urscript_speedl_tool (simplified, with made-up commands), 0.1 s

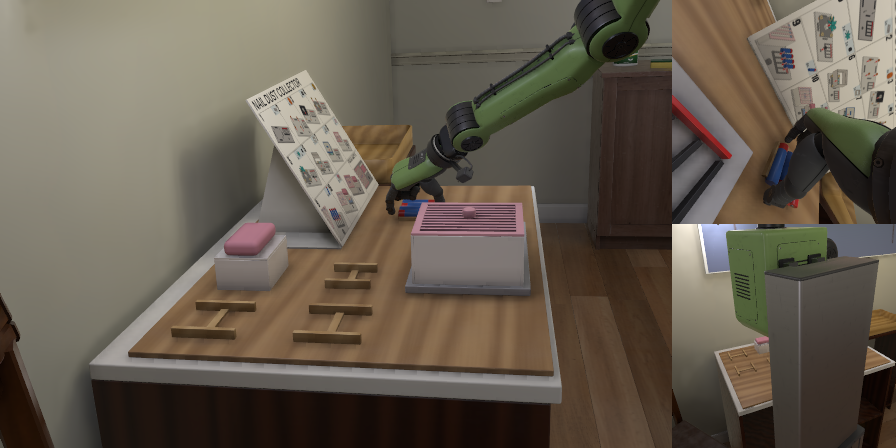R 127 428 1438, 11 86 51, -98 0 21, 53, tips 15 0 124, 15 93 126, 6 43 74, -10 40 66. Base. Camera 1238, -2 30 95, 100 6 0

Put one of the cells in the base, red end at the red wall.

speedl(in_tool([-0.002, -0.002, 0.007, 0.00, 0.00, 0.00]), a=5)
rq_move(114)
set_thumb([0.000, 0.000, 0.000])
set_index([0.000, 0.000, 0.000])
set_middle([0.000, 0.000, 0.000])
set_ring([0.000, 0.000, 0.000])
set_base([0.000, 0.000, 0.00])
